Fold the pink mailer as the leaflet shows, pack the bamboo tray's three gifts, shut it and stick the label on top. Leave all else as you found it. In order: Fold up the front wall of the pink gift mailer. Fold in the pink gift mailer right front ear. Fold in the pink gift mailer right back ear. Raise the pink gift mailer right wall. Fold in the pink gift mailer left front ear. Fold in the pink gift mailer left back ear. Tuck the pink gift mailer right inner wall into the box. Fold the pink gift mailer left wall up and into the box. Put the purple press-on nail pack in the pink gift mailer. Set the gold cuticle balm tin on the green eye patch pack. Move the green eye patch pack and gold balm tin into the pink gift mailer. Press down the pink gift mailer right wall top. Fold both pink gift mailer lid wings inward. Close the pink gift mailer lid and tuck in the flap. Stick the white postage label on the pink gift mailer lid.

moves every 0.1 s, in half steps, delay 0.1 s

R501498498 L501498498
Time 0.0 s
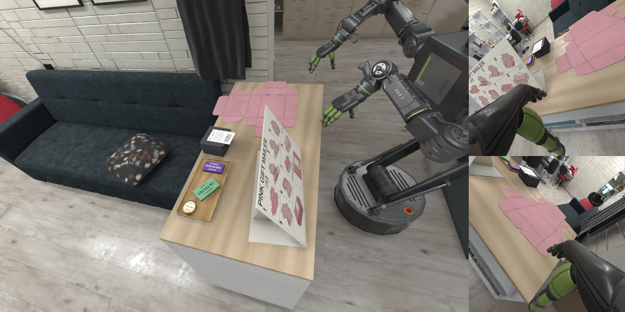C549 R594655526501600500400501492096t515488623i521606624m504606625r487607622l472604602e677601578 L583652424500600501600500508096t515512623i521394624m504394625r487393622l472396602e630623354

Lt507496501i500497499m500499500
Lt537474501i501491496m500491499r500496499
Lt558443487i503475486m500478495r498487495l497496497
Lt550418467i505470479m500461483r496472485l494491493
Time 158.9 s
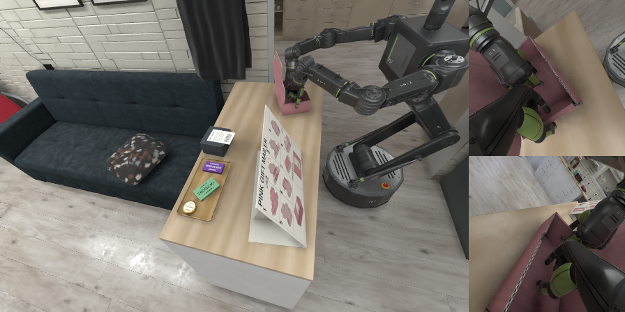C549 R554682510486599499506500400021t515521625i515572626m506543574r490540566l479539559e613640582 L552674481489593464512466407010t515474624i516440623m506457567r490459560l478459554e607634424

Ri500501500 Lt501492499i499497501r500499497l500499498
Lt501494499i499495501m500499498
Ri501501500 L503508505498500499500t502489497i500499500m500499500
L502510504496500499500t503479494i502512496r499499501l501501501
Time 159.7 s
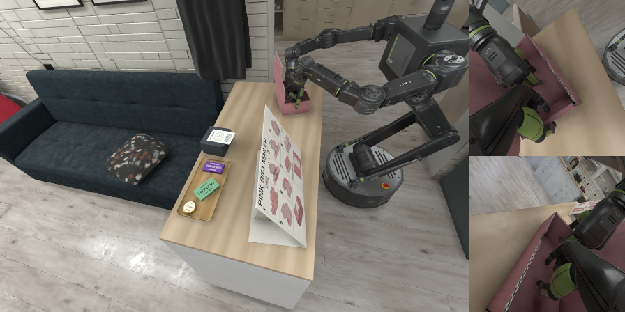C549 R553683511486599498506499400022t515521624i515573625m506543574r490540566l479539559e613641583 L552675481489591461513463408011t515473624i516438624m507456565r490458558l479459552e607633425

L502522494t503472490i503521492l500499499
L502524491i504523491m500499499r500499499
L501526490
hold
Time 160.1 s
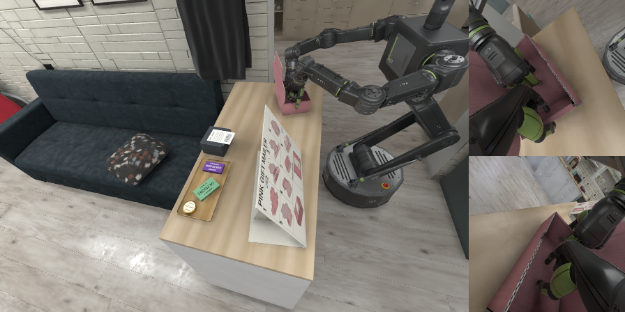C549 R553683511485599498506499400021t515522624i515574626m506543574r490540566l479539559e613641583 L552675481488592462513463408011t514473623i515438624m507455563r490457557l478458551e607634424

hold
Ri500498500
Rt503493502
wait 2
Ri501498499
Ri501498499
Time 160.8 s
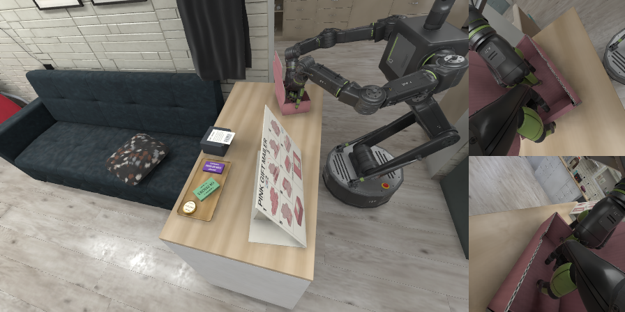C549 R554683511485599499506500400020t514523625i515572625m506543574r490540566l479539559e613641582 L552675481488592462513464408012t514472623i515438624m507455563r490457556l478458551e607634424

Rt504492501
hold
Rt504491501i499501501 L501526490495500496500
L502522489500502497500
L502520489503502497500
L501516490504502498500e505504485
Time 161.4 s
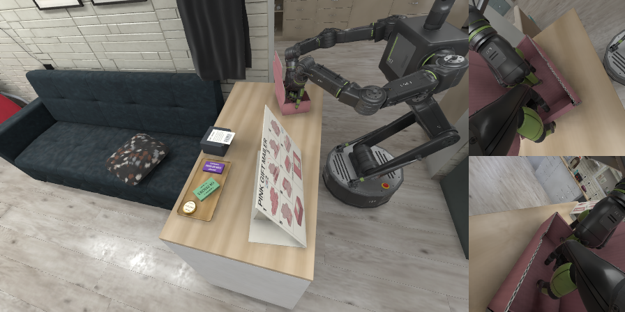C549 R554683511485599499506500400020t514522624i515571625m506543574r490540566l479539559e613640582 L552675481488593464512465407011t514472623i515437624m507455563r490457556l478458551e608634423

Rt505491501i500502500 L502512491504502498500
L502510491507502498500
Ri499503500 L502508494507500498500
Rt504491501
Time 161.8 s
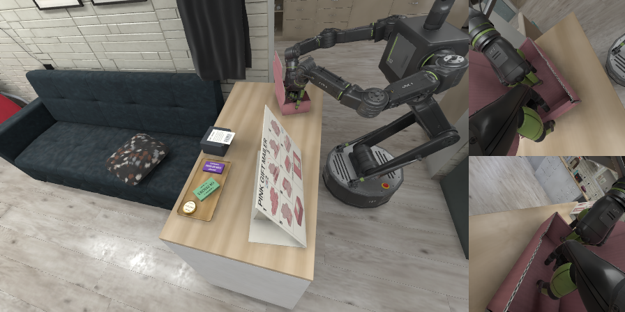C549 R553683511486599499506500400020t515522624i515571625m506543574r490540566l479539559e613640582 L552675480488595470511471405008t515469623i515438624m507455563r490457556l478458551e609635420

hold
hold
L502504494514504499500
Ri500503501 L502500491530506499500
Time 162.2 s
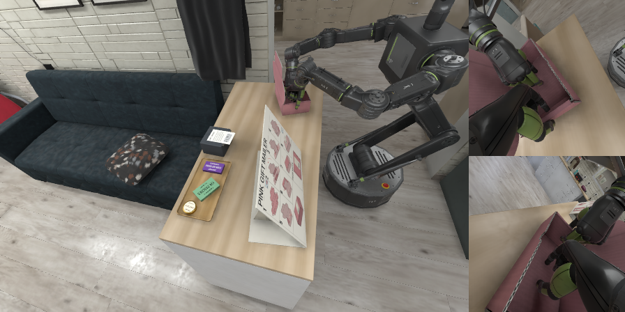C549 R553683511486599499506500400021t515522624i515572625m506543574r490540566l479539559e613640582 L552675480488595471512473405008t515468623i515437624m507455563r490457556l478458551e609635419

Rt504490501 L504496490537506500500t503475491i504525489r500500499
L504494493537506500500
Rt503491501 L504494495537506500500t503479492i503526489
L507496495538506501500
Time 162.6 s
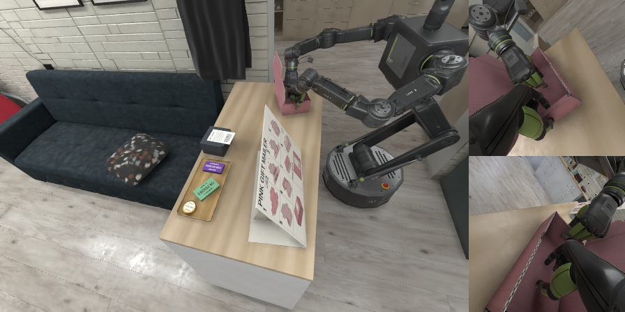C549 R553683511486599499506500400021t516521624i515571625m506543574r490540566l479539559e613640583 L552674478486599499508500400003t516465622i523439624m507455563r490457556l478458551e614643410

L505496494537506503500
L500496494537506503500
L500494494538506501500t506477491i505524489
Ri499504501 L501494496536506502500
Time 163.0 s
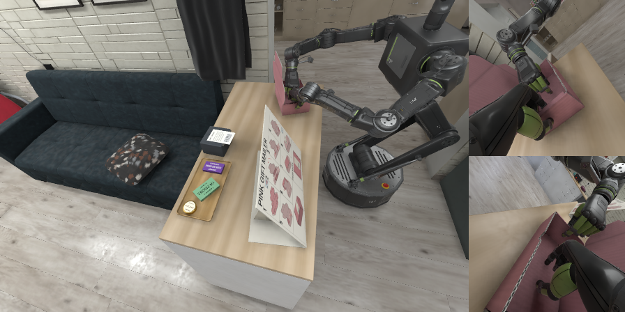C549 R553683511486599499506499400021t516521624i515571625m506543574r490540566l479539559e613641583 L552673478484596523504524403001t514464622i516442624m507455563r490457556l478458551e619650406

Rt502492502i499505501 L501494498521504503500
Rt502493501 L502492501507500501500
Rt502495501 L502492504i505523489
Rt501496501
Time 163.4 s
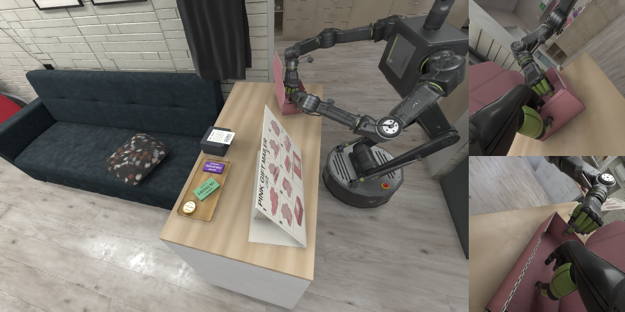C549 R553682511486599499506500400025t516518625i515573626m506543574r490540566l479539559e613640583 L552673477484591539501539408000t514462622i516443624m507455563r490457556l478458551e622655404

Rt501497501i500503500 L502494504498500499500
L500496506486498498500t505480492i504521490e489478501
Rt501498501 L501498508472498499500
L501500511466496500500
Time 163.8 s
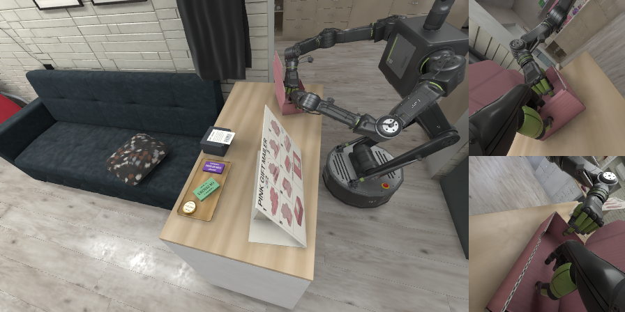C549 R553682511486599499506500400025t516519625i515573626m506543574r490540566l479539559e613640583 L552673478484593534502535406000t514463622i516444624m507455563r490457556l478458551e621653405

Rt500498500i500502500 L501502511464494498500t504481493i503519491
Rt500499500 L501506508463494497500
L501508508463496497500
L501510508463496497500
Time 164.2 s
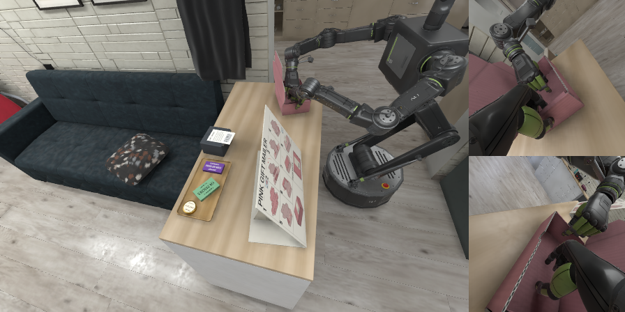C549 R553683511486599500506500400025t516519625i515574625m506543574r490540566l479539559e613640583 L552673478485598509506510401000t515464623i518445624m507455563r490457556l478458551e616645408

Ri501501500 L501512508467494498500
Rt499500500i501500500 Lt504479491i501516492
L501510498501500498500
Rt500501500 L501510496517504499500t505477491i502514494
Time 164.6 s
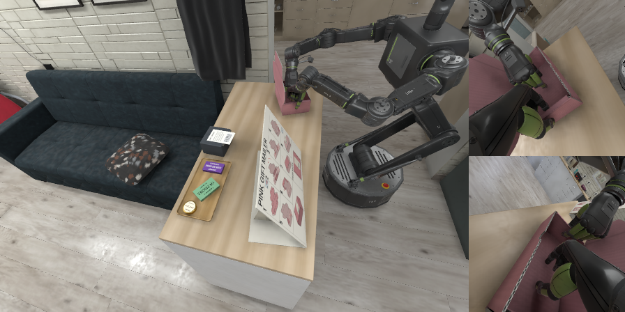C549 R553683511486599499506500400024t516519624i515575625m506543574r490540566l479539559e613640583 L552674479486598488509489401000t515465623i517447623m507455563r490457556l478458551e612639413

Ri501499500 L501512496524504500500
Ri501498500 L501522496516502500500e514520481
Rt499502500 L501532498506502500500
Ri501498500
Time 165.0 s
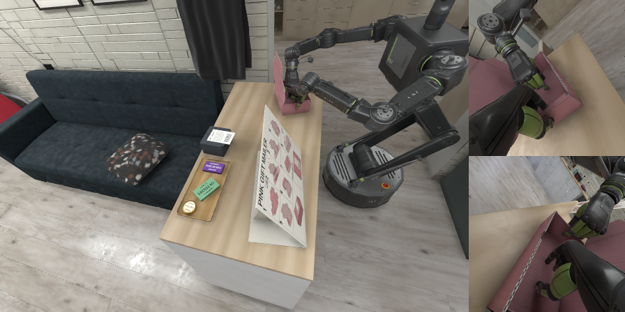C549 R553683511486599499506500400025t515519624i515574625m506543574r490540566l479539559e613641583 L552674479485599502507503400000t515464623i517446623m507455563r490457556l478458551e615643409

Rt500503500i501497500 L500528500
Rt500504501
hold
R502520504i501496500 L500522500t503483494i502511495
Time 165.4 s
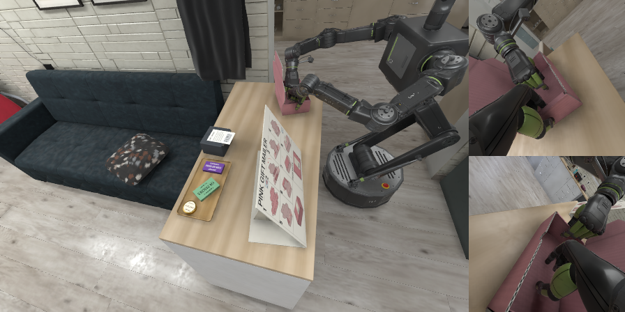C549 R554683511486599499506500400024t515519625i515574625m506543574r490540566l479539559e613641583 L552675479484599502507503400000t516465623i517446623m507455563r490457556l478458551e615643409

R500494503t500504500 L500516500t501494499i501504499
R500462503 L500510500t500501500i500499500
R502432501t501501499i500499500 Lt500503500i500497500
R510420504t500499499i499501500e499458510 Lt499504499i499495500
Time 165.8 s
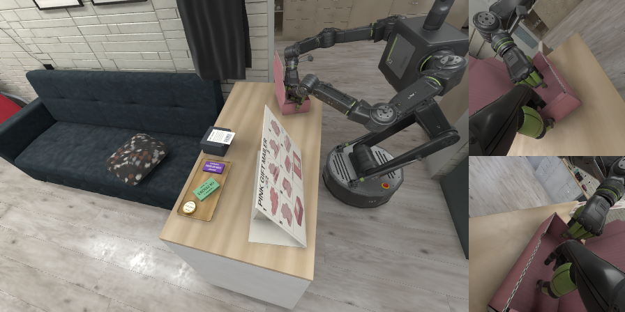C549 R553680512487599500506500400019t515523625i516571625m506543574r490540566l479539559e612639583 L552675479485599502506503400001t516466624i517445623m507455562r490457556l478458551e615643409

R522424511500504500500t500498500i499502500 Lt499518500i498479502m500499504r500502504l501502502
R534432524500508500500 Lt500523500i499477502m500501506r500501503l501503503
R555450540498514499500 L504506498t500516501m499502512r500502507l500501504
R573468553497518497500 Li500492500m499501509r500500504l500501503
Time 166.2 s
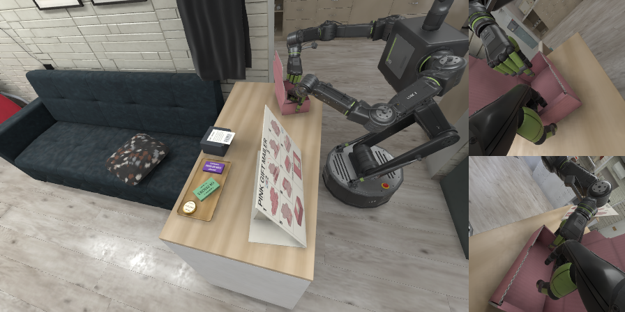C549 R559662515486599500502500400021t515522624i515572625m506543574r490540566l479539559e616631592 L552675479485599502506503400031t515485624i515424625m507455565r490458559l479461553e615643409

R584480559497520497500 Lm499500513r500500504
R587488562500520497500 L501508498t500499500m500499513r500500502l500500502
R587492562500520497500e574492583 L504488495497498497500i500499500r500500502l500500502
R585492560498520496500 L507466492494498495500m500497510r500500502
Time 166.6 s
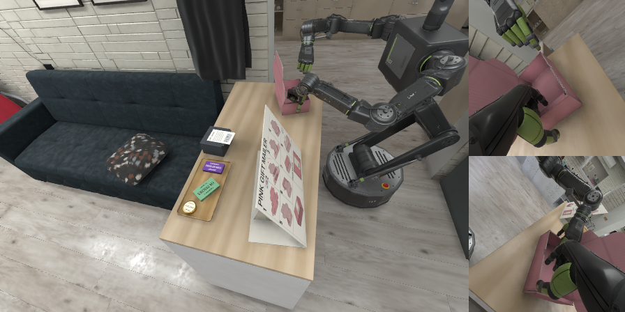C549 R577658529487599501486499401021t515521625i515573625m506543574r490540566l479539559e630630611 L552673479485599502507503400034t515488624i515419625m506458575r490459564l478461557e615642409

R588492560498520496500 L519442487494496495500m500498503l501500502
R590490562498520499500 L537430479496494499500m500501496r500501501
R589488559498520499500 L567452463498490499500m500501494r500501501l501500502e531480442
R583490554500518497500 L591474449500486497500m500501494e551488420
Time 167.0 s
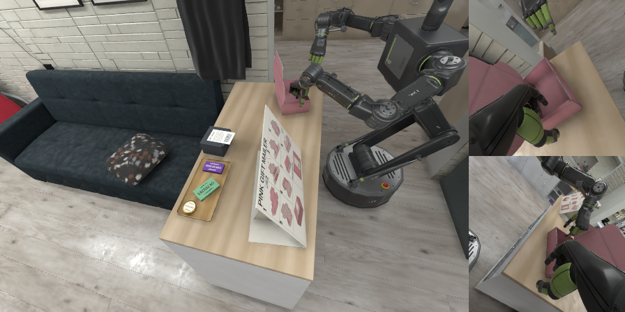C549 R593657541488599501473498404021t515521625i515573625m506543574r490540566l479539559e645629623 L556663477487599499509500400036t515488624i515419625m506456580r490459566l479461559e615638406

R550494530500512497500 L601490445500484497500
R516498509 L602496446500484497500
L600494446501484496500
L600496446501484496500
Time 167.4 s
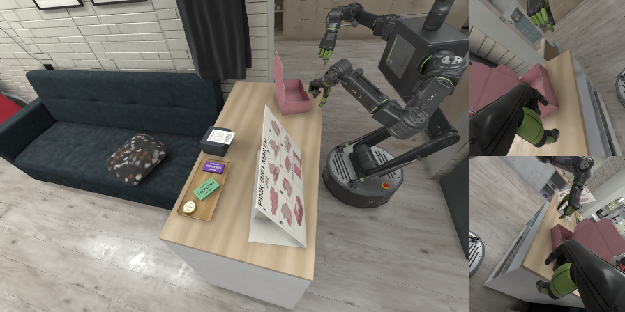C549 R605656548490599502464498407021t515521625i515573625m506543574r490540566l479539559e659627629 L580659464489599497522500402035t515488624i515419625m506457574r490460566l479461560e633636385

L602492446500484497500
L599492450500486497500
L563496470500492497500
L522500490
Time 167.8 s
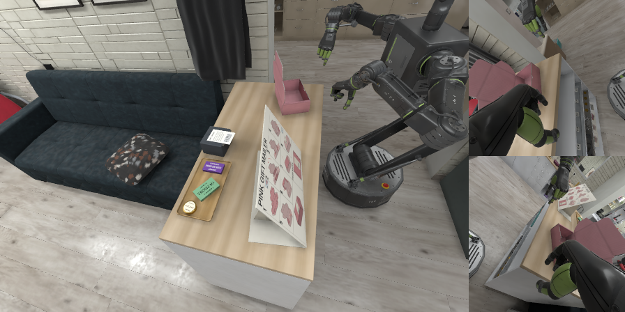C549 R604656548490599502464498407021t515521625i515573625m506543574r490540566l479539559e659627629 L599658455490599496532500405035t515488624i515419625m506457574r490460566l479461560e648634374

L500500500
hold
hold
hold
